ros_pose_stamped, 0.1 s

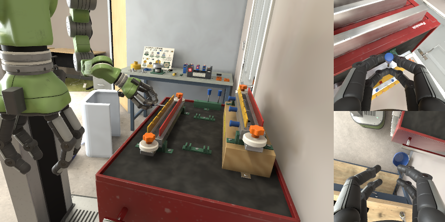R 358 -519 1100, 0 0 -100, 99 14 0, 35, tips 19 -26 147, 18 26 147, -18 25 147, -18 -25 147. L 435 64 1010, 77 24 -59, 11 86 50, 8, tips 18 11 145, 18 -14 145, -18 -5 145, -18 5 145. Base. Camera 583 -791 1315, -9 92 -37, 99 12 5
right_pose: {position: {x: 0.3581, y: -0.5188, z: 1.0999}, orientation: {x: -0.655, y: -0.755, z: 0.001, w: 0.002}}
right_gripper: {position: 0.0354}
right_thumb: {thumb_x: 0.0189, thumb_y: -0.0257, thumb_z: 0.1471}
right_index: {index_x: 0.0184, index_y: 0.0257, index_z: 0.1471}
right_middle: {middle_x: -0.0184, middle_y: 0.0252, middle_z: 0.1470}
right_ring: {ring_x: -0.0184, ring_y: -0.0253, ring_z: 0.1468}
left_pose: {position: {x: 0.4351, y: 0.0641, z: 1.0099}, orientation: {x: 0.162, y: 0.876, z: 0.211, w: 0.403}}
left_gripper: {position: 0.0085}
left_thumb: {thumb_x: 0.0182, thumb_y: 0.0109, thumb_z: 0.1452}
left_index: {index_x: 0.0184, index_y: -0.0136, index_z: 0.1453}
left_middle: {middle_x: -0.0184, middle_y: -0.0047, middle_z: 0.1449}
left_ring: {ring_x: -0.0184, ring_y: 0.0045, ring_z: 0.1451}
base: {forward: 0.0000, left: 0.0000, turn_left: 0.000}

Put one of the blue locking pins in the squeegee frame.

right_pose: {position: {x: 0.3584, y: -0.5185, z: 1.0999}, orientation: {x: -0.655, y: -0.755, z: 0.001, w: 0.003}}
right_gripper: {position: 0.0355}
right_thumb: {thumb_x: 0.0189, thumb_y: -0.0258, thumb_z: 0.1471}
right_index: {index_x: 0.0184, index_y: 0.0258, index_z: 0.1471}
right_middle: {middle_x: -0.0184, middle_y: 0.0253, middle_z: 0.1470}
right_ring: {ring_x: -0.0184, ring_y: -0.0258, ring_z: 0.1467}
left_pose: {position: {x: 0.4417, y: 0.0634, z: 1.0106}, orientation: {x: 0.162, y: 0.875, z: 0.211, w: 0.404}}
left_gripper: {position: 0.0000}
left_thumb: {thumb_x: 0.0182, thumb_y: -0.0154, thumb_z: 0.1289}
left_index: {index_x: 0.0184, index_y: 0.0236, index_z: 0.1210}
left_middle: {middle_x: -0.0184, middle_y: 0.0303, middle_z: 0.1179}
left_ring: {ring_x: -0.0184, ring_y: -0.0314, ring_z: 0.1181}
